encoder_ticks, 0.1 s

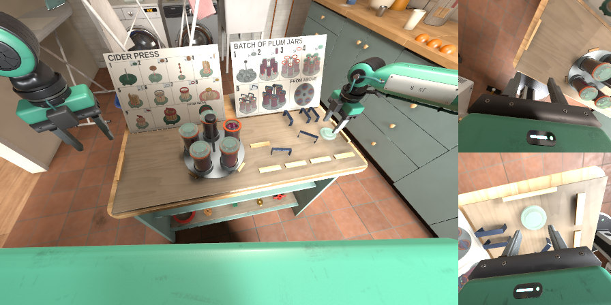R joints 104 59 -114 93 -83 77 -69, 610 -414 73, 0 1 -100, -98 -18 0, 58. L joints 109 72 -89 130 107 -101 90, 407 320 230, 0 0 -100, 50 -86 0, 57. Torso joints 557. Camera 129 -2 539, 60 -1 -80, -2 -100 0
3230,2723,749,3101,1103,2925,1260,58,3289,2866,1039,3528,3266,900,3072,57,557

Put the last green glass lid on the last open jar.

3221,2726,748,3085,1098,2919,1243,58,3289,2866,1038,3528,3266,900,3072,57,557
